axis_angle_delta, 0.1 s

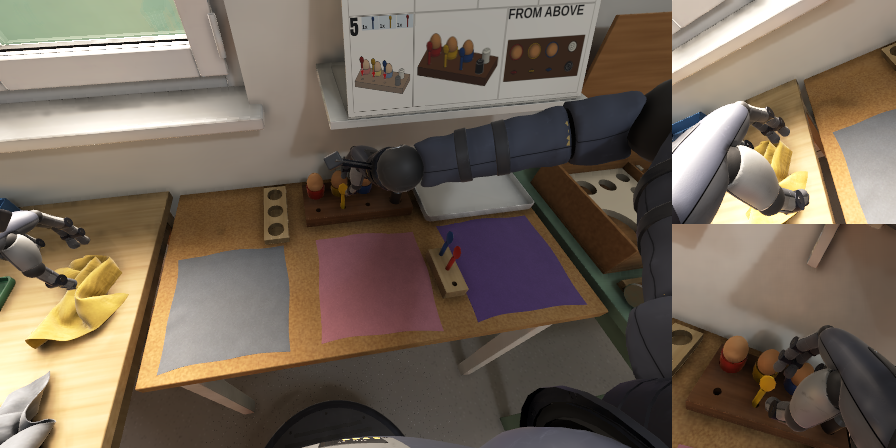R 600 -126 137, 22 23 -95, 97 -13 19, 30, tips 15 24 124, 24 69 125, 7 69 125, -10 41 66, -21 39 59. L 430 350 213, 3 -17 -98, -98 -17 0, 65, tips 15 -7 124, 24 -87 125, 6 -87 125, -10 -40 66, -21 -39 59. Base. Head -10 52. Camera 124 -13 609, 61 -11 -79, -17 -98 0

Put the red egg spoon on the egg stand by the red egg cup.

right position: -2.2 -1.0 0.4; rotation: 0.07 0.02 -1.00 6.1; thumb: 0.0 -0.1 0.0; index: 0.0 0.1 0.0; middle: 0.0 0.0 0.0; little: 0.0 0.0 0.0
left position: 0.0 0.0 0.0; gripper: 6.6; thumb: 0.0 0.1 0.0; index: 0.0 0.0 0.0; middle: 0.0 0.0 0.0; ring: 0.0 0.0 0.0; little: 0.0 0.0 0.0
